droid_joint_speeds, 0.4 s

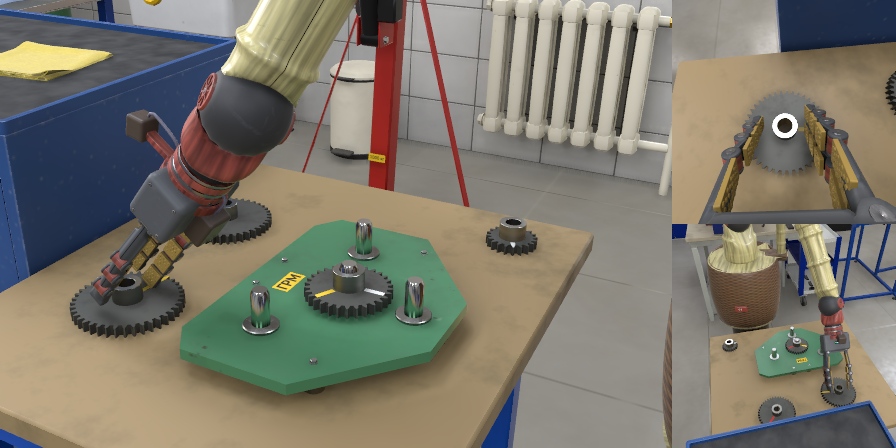R joints -40 29 53 67 -106 17 -51, 653 412 42, 61 13 -78, 20 -98 -1, 55. Torso joints 262. Camera -48 838 480, 61 -66 -43, -73 -68 0

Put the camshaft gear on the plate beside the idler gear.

[0.00, 0.01, -0.02, 0.01, 0.02, 0.00, -0.02, 0.89, 0.000]
